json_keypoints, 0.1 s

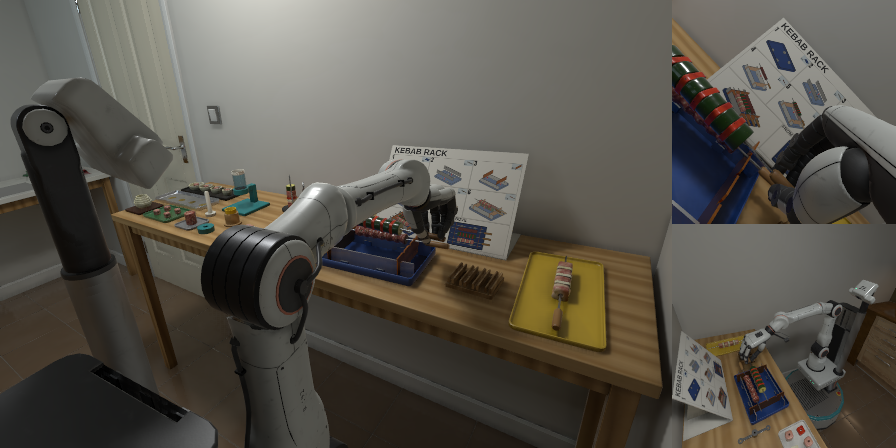R 654 4 104, 32 -9 -94, 95 11 31, 7, tips 24 57 173, 31 87 180, 6 83 179, -16 60 159, -29 59 138. Base. Camera -237 -270 529, 79 49 -38, 50 -86 -7
{"arm": {"points": [615.7, 15.0, 217.5, 640.8, 2.1, 100.1, 666.4, 5.1, 108.4], "thumb": [23.7, 56.7, 173.4], "index": [30.8, 86.6, 179.7], "middle": [5.7, 83.4, 179.4], "ring": [-15.8, 59.6, 159.4], "little": [-29.1, 59.0, 138.3]}, "base": [0.0, 0.0, 0.000]}

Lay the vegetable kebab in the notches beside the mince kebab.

{"arm": {"points": [614.8, 15.8, 205.1, 642.3, 2.3, 88.6, 661.2, 5.3, 94.5], "thumb": [26.8, 89.5, 157.4], "index": [29.3, 68.2, 173.7], "middle": [6.3, 65.6, 170.8], "ring": [-17.1, 63.9, 162.8], "little": [-29.7, 58.5, 138.0]}, "base": [-0.1, 0.2, 0.000]}
